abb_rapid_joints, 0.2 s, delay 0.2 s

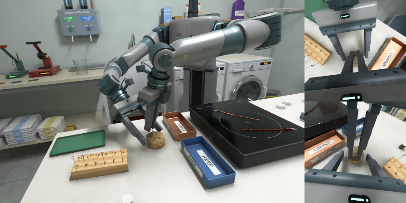R joints 68 9 -71 59 -77 57 -55, 730 147 35, 0 77 -64, 100 0 -1, 85. L joints 92 28 -101 74 106 -71 -48, 726 137 66, 0 -26 -97, -100 0 0, 14. Torso joints 665. Camera 1142 474 382, -73 -56 -38, -59 81 -6
T_ROB_R: MoveAbsJ [68.3,8.9,-71.2,59.0,-76.9,57.3,-55.3], vmax, fine, tool0;
T_ROB_R: g_MoveTo 84.8;
T_ROB_L: MoveAbsJ [92.2,28.3,-100.7,73.8,105.5,-71.0,-47.7], vmax, fine, tool0;
T_ROB_L: g_MoveTo 13.9;
Set_torso [665.0];

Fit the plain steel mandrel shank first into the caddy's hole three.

T_ROB_R: MoveAbsJ [67.7,7.6,-71.5,57.6,-77.3,56.5,-56.0], vmax, fine, tool0;
T_ROB_L: MoveAbsJ [91.5,28.1,-100.8,73.7,105.0,-70.5,-47.5], vmax, fine, tool0;
